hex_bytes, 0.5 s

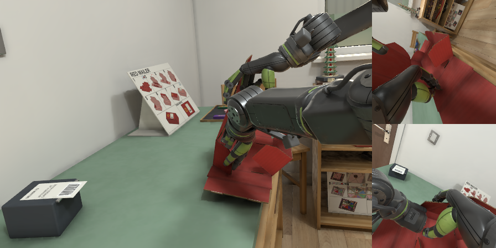R 129 155 734, -34 94 2, -85 -31 43, 75, tips 15 2 125, 23 92 126, 6 92 126, -9 40 66, -21 39 59. L 82 300 726, -44 86 26, -45 3 -89, 0, tips 5 -47 121, 25 -50 125, 6 -61 128, -10 -43 56, -22 -42 50. Base. Camera 1132, -2 25 97, 100 10 0

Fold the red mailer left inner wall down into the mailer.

9188E567F80080080038F8008008008008008008088117FA7F3801800800800800800800800800800800FFF800800800800800800800800800800800800800800800800800800
